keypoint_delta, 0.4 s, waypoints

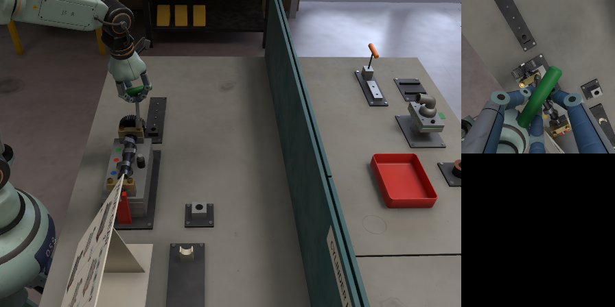R -240 722 996, 6 99 13, 54 8 -84, 2, tips 0 -12 146, 6 7 146, -5 0 145. Base. Camera 977, 2 68 73, 100 -3 0

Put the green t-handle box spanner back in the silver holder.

R583502438470502482475502500t501515492i494485492m505501498 B500500500
